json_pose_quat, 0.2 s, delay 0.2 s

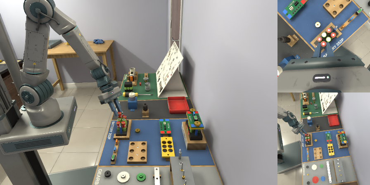R 425 -59 90, 28 -35 -89, -78 -63 0, 17. Base. Camera 439 -854 623, 11 87 -48, 99 -16 -6
{"arm": {"position": [0.425, -0.059, 0.090], "rotation": [0.102, 0.878, -0.418, 0.208], "gripper": 0.017}, "base": [0.000, 0.000, 0.000]}

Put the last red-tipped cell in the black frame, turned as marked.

{"arm": {"position": [0.425, -0.059, 0.086], "gripper": 0.013}}
